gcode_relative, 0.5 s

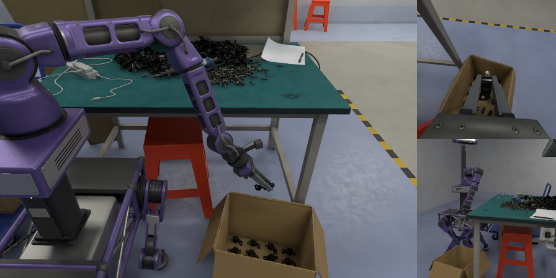R 166 -616 538, 1 -68 -73, -100 -2 0, 23. Camera -540 -436 1215, 82 2 -57, 2 -100 -1

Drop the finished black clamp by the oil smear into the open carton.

G91 G1 X-5.7 Y2.5 Z-117.4 A0.2 B0.0 C-0.2 S0.2
